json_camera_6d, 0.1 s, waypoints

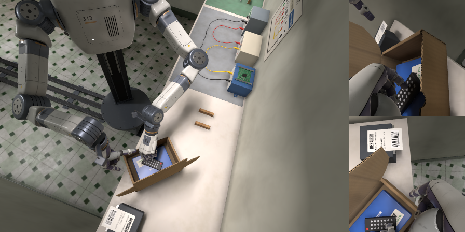R -197 177 699, 63 22 75, -60 74 29, 71, tips 19 -12 123, 15 105 124, 6 43 76, -10 40 69, -21 39 63. L -113 179 850, 20 56 80, 47 -78 42, 41, tips 15 -9 124, 15 -85 125, 6 -43 74, -10 -40 66, -21 -39 60. Base. Camera 1720, 10 -43 -90
{"right": {"position": [-0.197, 0.177, 0.699], "rotation": [0.493, 0.631, -0.599, -0.604, 0.744, 0.286], "gripper": 0.071, "thumb": [0.019, -0.012, 0.123], "index": [0.015, 0.105, 0.124], "middle": [0.006, 0.043, 0.076], "ring": [-0.010, 0.040, 0.069], "little": [-0.021, 0.039, 0.063]}, "left": {"position": [-0.113, 0.179, 0.850], "rotation": [-0.858, -0.294, 0.421, 0.471, -0.776, 0.419], "gripper": 0.041, "thumb": [0.015, -0.009, 0.124], "index": [0.015, -0.085, 0.125], "middle": [0.006, -0.043, 0.074], "ring": [-0.010, -0.040, 0.066], "little": [-0.021, -0.039, 0.060]}, "base": [0.000, 0.000, 0.000]}

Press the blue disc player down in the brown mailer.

{"right": {"position": [-0.196, 0.175, 0.695], "rotation": [0.494, 0.630, -0.600, -0.600, 0.746, 0.289], "gripper": 0.057, "thumb": [0.015, 0.002, 0.125], "index": [0.014, 0.094, 0.126], "middle": [0.006, 0.044, 0.074], "ring": [-0.010, 0.040, 0.066], "little": [-0.022, 0.039, 0.060]}, "left": {"position": [-0.112, 0.178, 0.845], "rotation": [-0.859, -0.292, 0.421, 0.470, -0.775, 0.423], "gripper": 0.043, "thumb": [0.018, -0.006, 0.123], "index": [0.015, -0.086, 0.126], "middle": [0.006, -0.043, 0.073], "ring": [-0.010, -0.040, 0.066], "little": [-0.021, -0.039, 0.059]}, "base": [0.000, 0.000, 0.000]}
